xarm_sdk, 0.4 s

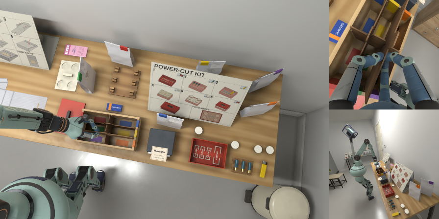R 253 -302 117, -14 -62 -78, -97 23 -2, 0, tips 0 -8 146, 5 4 145, -4 4 145. Base. Camera 97 -597 1222, 21 -2 -98, -7 -100 0
arm.set_servo_cartesian([252.6, -301.6, 117.0, -178.9, -39.1, -104.3])
arm.set_gripper_position(0)
arm.move_thumb(0.0, -8.5, 145.7)
arm.move_index(5.1, 4.0, 145.5)
arm.move_middle(-4.5, 4.4, 144.5)
base.move(0.0, 0.0, 0.0)

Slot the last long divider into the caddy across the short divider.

arm.set_servo_cartesian([252.8, -301.6, 85.7, -178.2, -39.0, -104.7])
arm.set_gripper_position(198)
arm.move_thumb(0.0, 17.1, 127.4)
arm.move_index(-24.7, -14.7, 116.7)
arm.move_middle(24.6, -13.5, 117.2)
base.move(-0.1, -0.2, 0.0)
